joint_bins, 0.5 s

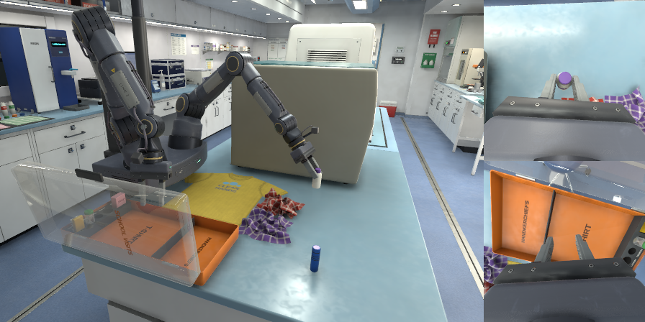R joints 33 6 3 136 -56 30 87, 273 -381 151, 7 -18 -98, -94 -33 -1, 44. L joints -24 59 -20 80 -22 7 21, 688 68 142, 63 -12 -77, -19 -98 0, 31. Torso joints 594. Base. Camera 816 -1031 579, -35 87 -34, 93 37 2

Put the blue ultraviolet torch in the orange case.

99 160 136 90 129 138 89 102 128 127 128 128 128 128 128 64 127 128 128 128
